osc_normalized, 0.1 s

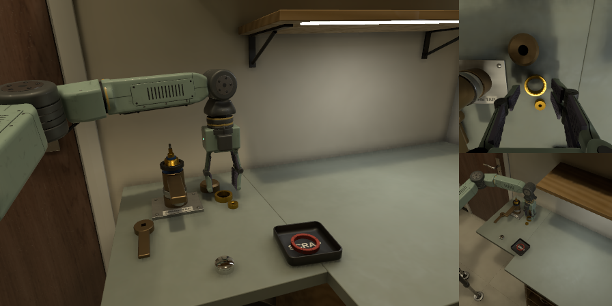R 744 -224 44, 0 0 -100, 25 -97 0, 57. Camera 86 -233 339, 95 -1 -31, -3 -100 -4

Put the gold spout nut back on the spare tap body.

[0.000, 0.000, -0.017, 0.000, 0.000, 0.000, 0.05]
